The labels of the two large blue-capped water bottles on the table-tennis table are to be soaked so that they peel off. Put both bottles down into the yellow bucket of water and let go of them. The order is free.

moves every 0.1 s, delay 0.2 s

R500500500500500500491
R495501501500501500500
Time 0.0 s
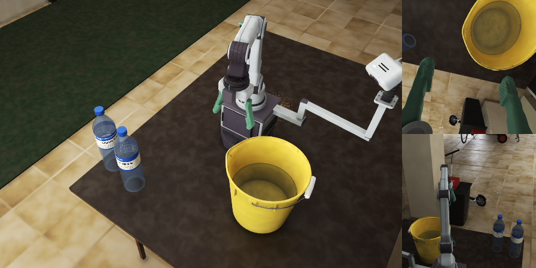C548 R521685439500600500580500440100

R487503503499503501482
R474506505498506502500
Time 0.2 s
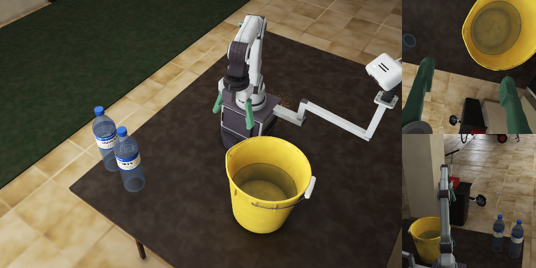C548 R521685439500600500580500440096

R463509508496508503490
R455511511495509504500
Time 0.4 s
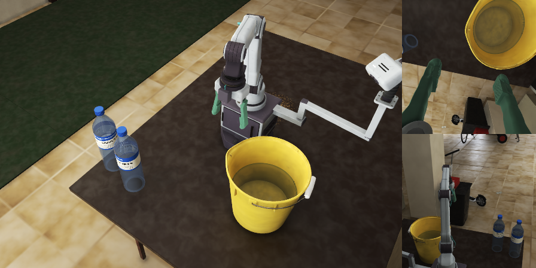C548 R517686440499600499578500438082

R451511512494509505500
R450512514494508506500
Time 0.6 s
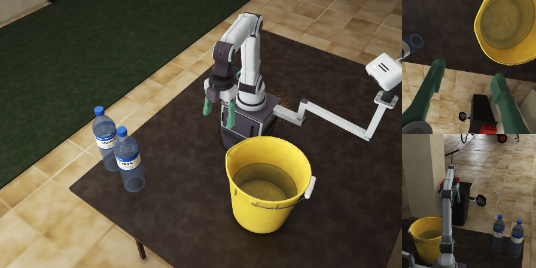C548 R509689442497600496574500433072

R450512515494507508500
R450512515494507508500
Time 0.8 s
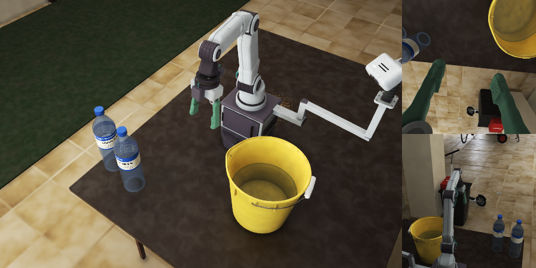C548 R498691445493599492570499428072

R450513516494507508500
R450514517494506509500
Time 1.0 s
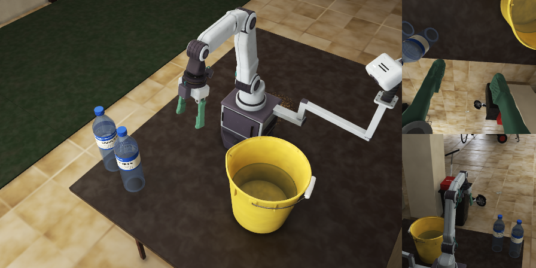C548 R487694448487598488566500425072

R451514517494505509500
R451514517494505509500
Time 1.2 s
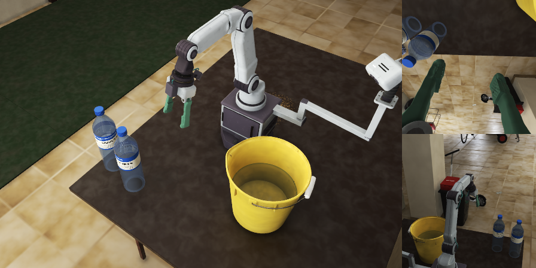C548 R476697452481597484562500421072

R452515518494505509500
R453517518495505508500
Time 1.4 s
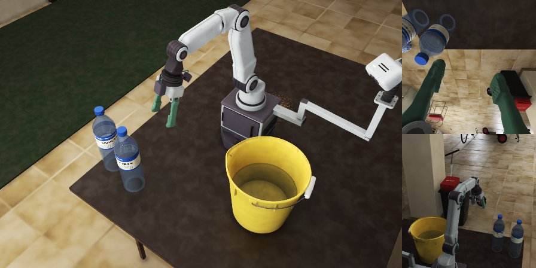C548 R465700456474595481559500419072

R453518518496505508500
R457519515496506507500
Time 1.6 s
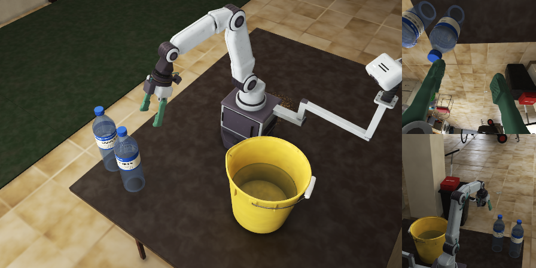C548 R455703460467592477556499417072

R465519512497506505500
R474517507498504504500
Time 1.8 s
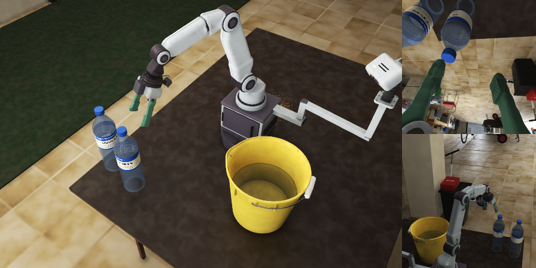C548 R445707464462589476553500415072

R483515502499502503500
R490510500
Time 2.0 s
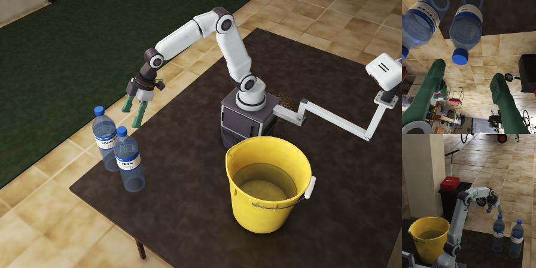C548 R438711466458588476549499413072

hold
hold
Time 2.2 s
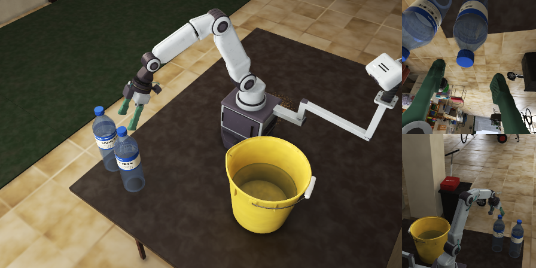C548 R435715466457587476548500412072

hold
hold
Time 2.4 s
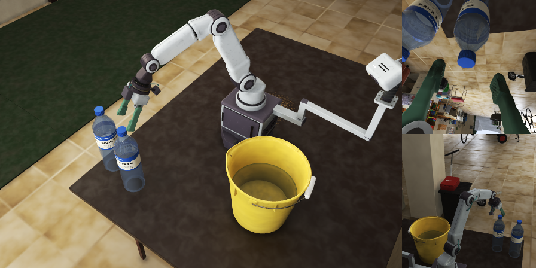C548 R434715466456587476548500412072

R497507500
R493515499500501500500
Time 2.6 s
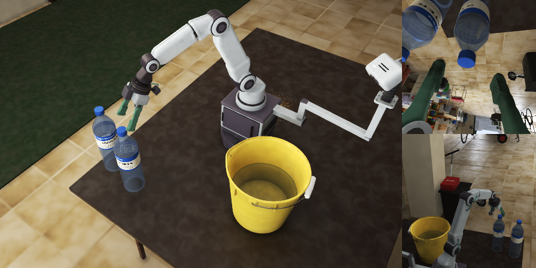C548 R434715466456587476548500412072

R490520498
R490521498500501500493
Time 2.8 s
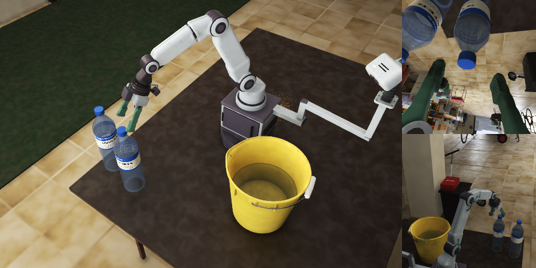C548 R433717466456587476548500412072

R491519498
R492515497500500500486
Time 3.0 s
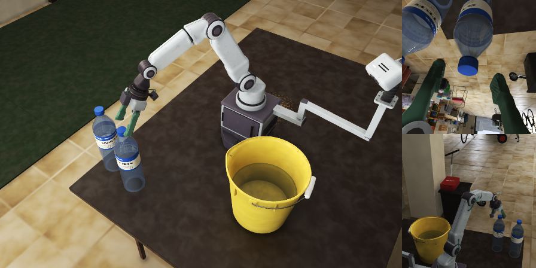C548 R431721466456587476547500412072

R494511497
R496507498
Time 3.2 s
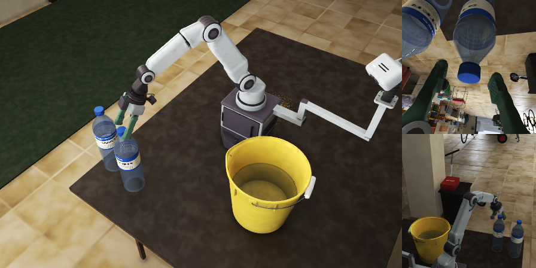C548 R429725465456587477547500412062

R498504499
hold
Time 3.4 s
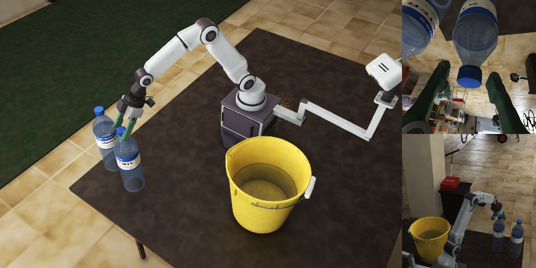C548 R428728465456587477547500412058

hold
R501500500500500501460
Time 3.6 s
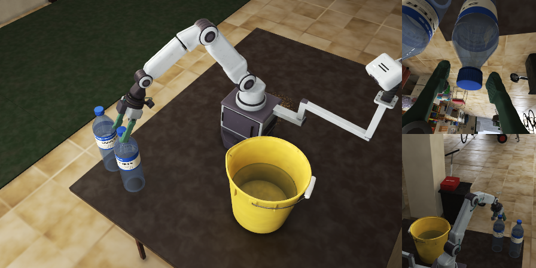C548 R428728464456587477547500412058

R501500500500500500460
R500499500500500500460
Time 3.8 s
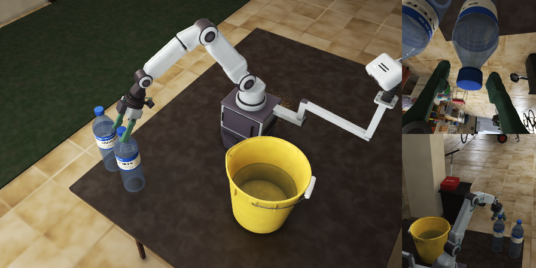C548 R428728464456587477547500412058

hold
R500500500
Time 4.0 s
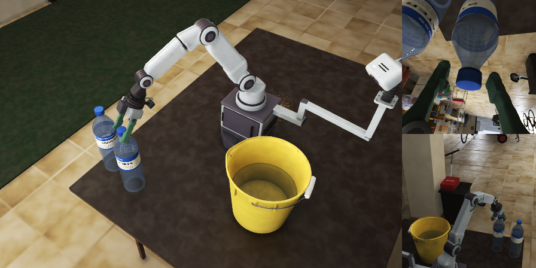C548 R428728464456587476547500412058

hold
R500500500500500500461
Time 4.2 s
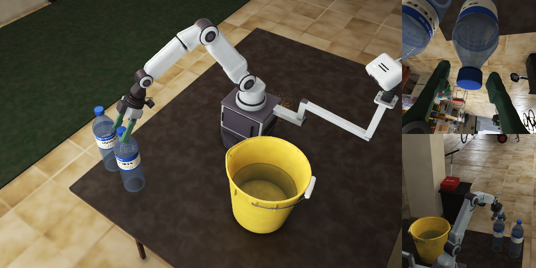C548 R428728464456587477547500412058

hold
hold
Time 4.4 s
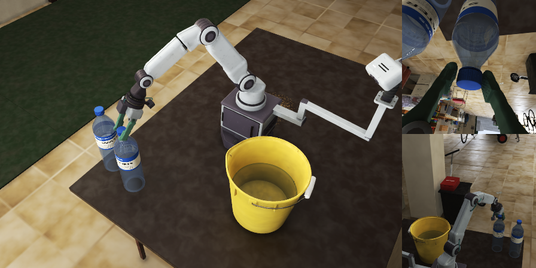C548 R428728464456587476547500412031

hold
hold
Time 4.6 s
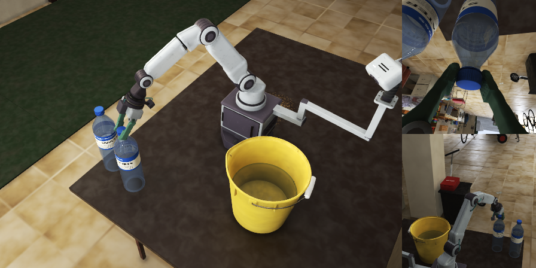C548 R428728464456587476547500412030

hold
R500493500
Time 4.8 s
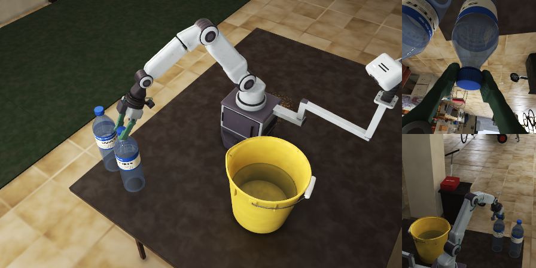C548 R428728464456587476547500412030

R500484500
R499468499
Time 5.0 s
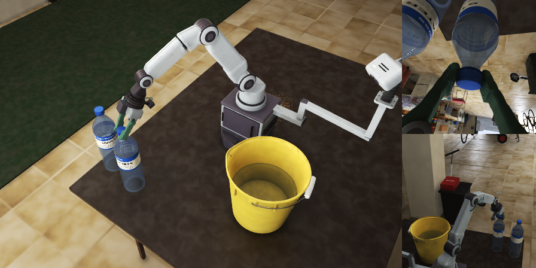C548 R428728464456587477547500412030

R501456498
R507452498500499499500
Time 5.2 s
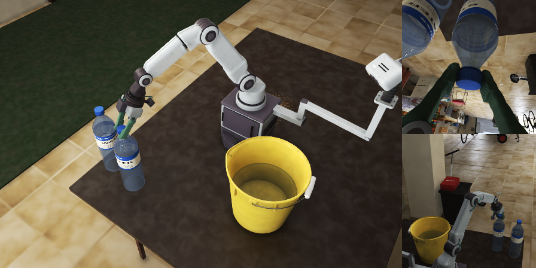C548 R428725465456587477547500412032

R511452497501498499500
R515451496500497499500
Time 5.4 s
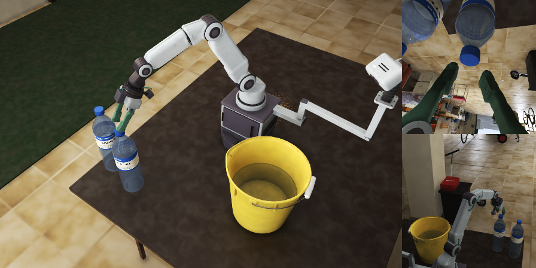C548 R428714464455586476547500412035

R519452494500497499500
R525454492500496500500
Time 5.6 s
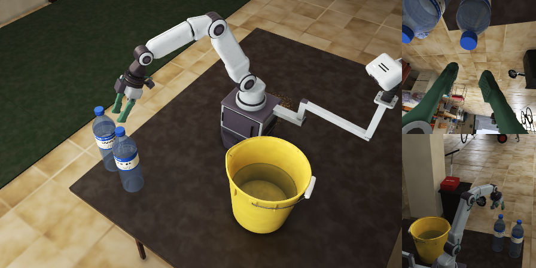C548 R431703463456586476549500413034

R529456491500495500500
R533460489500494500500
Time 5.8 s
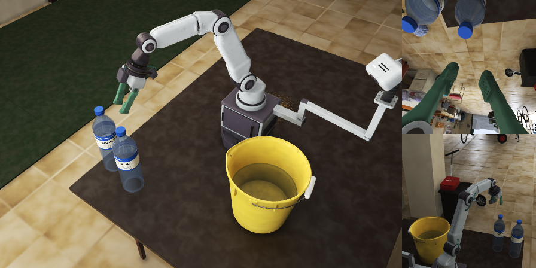C548 R436692462457587475551500414034

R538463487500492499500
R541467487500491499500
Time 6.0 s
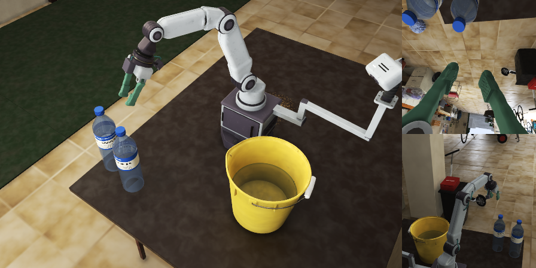C548 R442683460458586473554500416034

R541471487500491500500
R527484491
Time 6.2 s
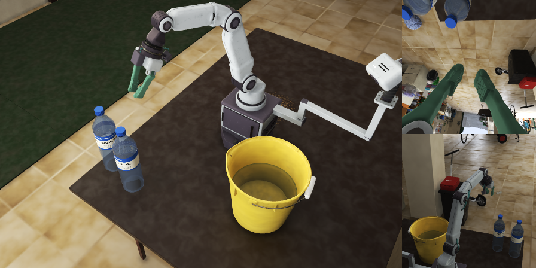C548 R451675457460587470559500419015

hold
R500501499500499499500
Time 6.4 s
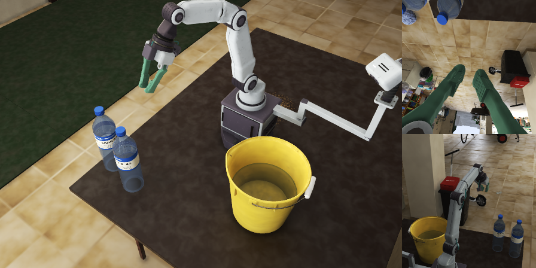C548 R460669454461586468564500423015

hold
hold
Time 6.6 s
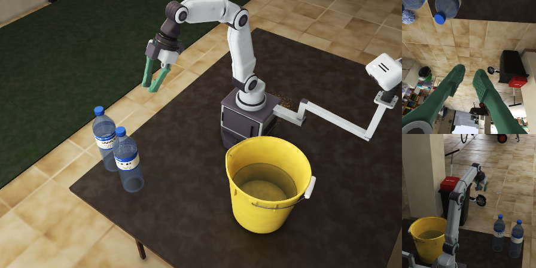C548 R460669454461586468564500423015

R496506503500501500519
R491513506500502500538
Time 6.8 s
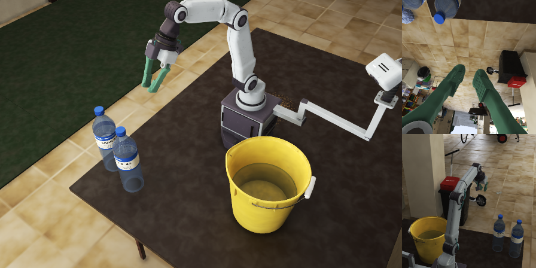C548 R460669454462587468565500424015

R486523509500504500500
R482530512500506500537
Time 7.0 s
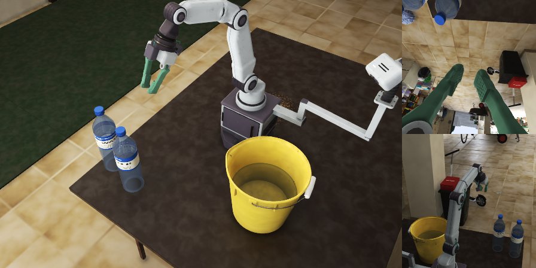C548 R459671455462587468564500423027

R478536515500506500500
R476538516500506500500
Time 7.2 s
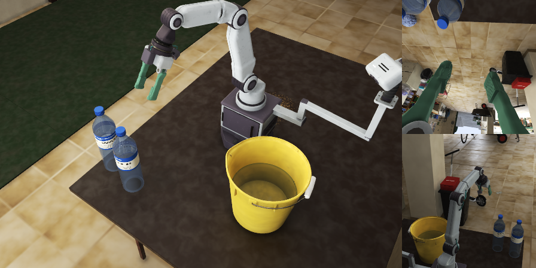C548 R456677457461587469561500421057

R476539515500507500500
R477540514500506500500
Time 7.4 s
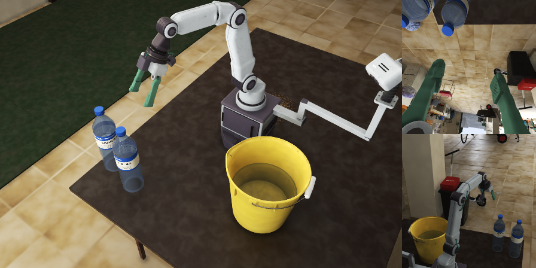C548 R451685460459587471558500418073

R477540513500505500500
R478539511500505500500
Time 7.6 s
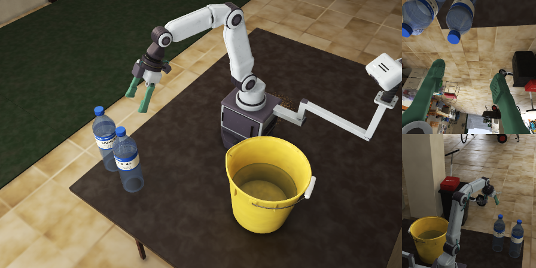C548 R445693463458587473553499415073

R481534508500504501500
R484528504501503501500
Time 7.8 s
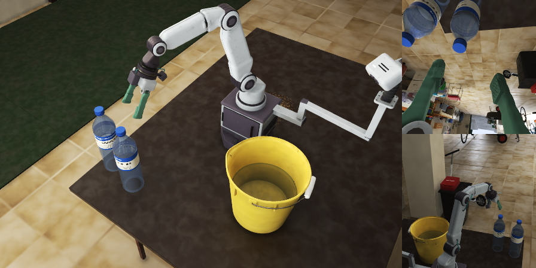C548 R440702466457587474550499414073

R488521501
R493515499500501500500
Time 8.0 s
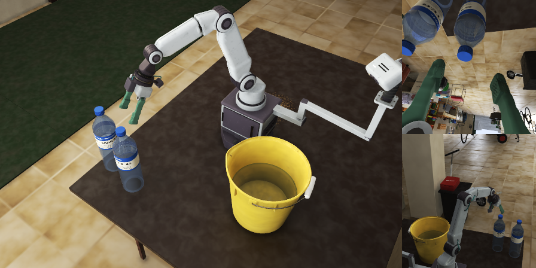C548 R437709468456587476548500412073

R497508499
hold
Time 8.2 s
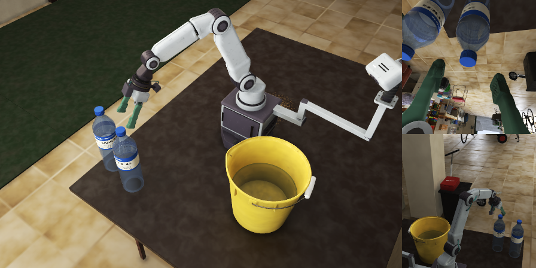C548 R434714468456587477547500412073

hold
hold
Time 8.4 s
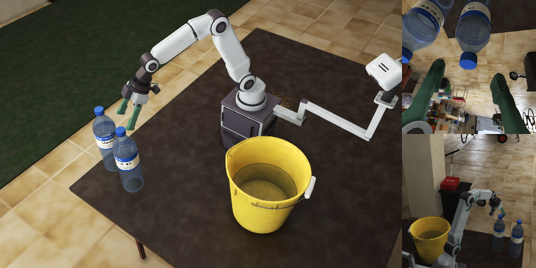C548 R434715467456587476547500412073

R497506499
R493514497
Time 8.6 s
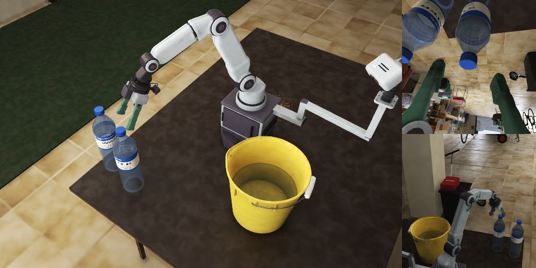C548 R434715467456587477547500412073

R490520496
R490521495500500500493
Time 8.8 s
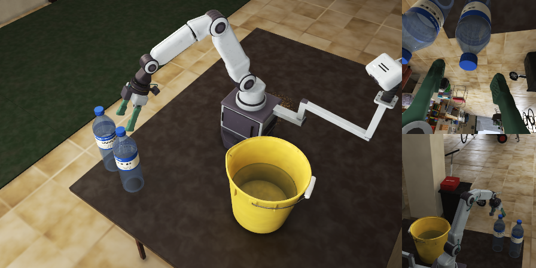C548 R433717467456587477547500412073

R491519495
R492515496500500500486
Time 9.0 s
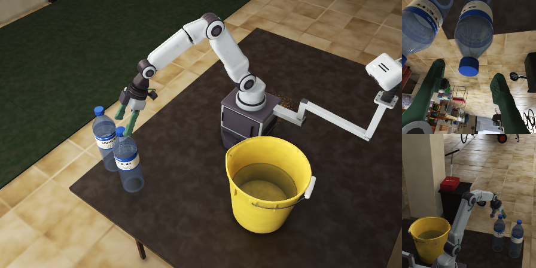C548 R431721466456587477547500412073

R494511497
R496507498
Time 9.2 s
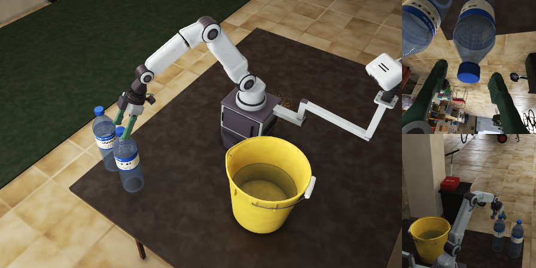C548 R429725465456587477547500412062

R498503499
R500501500
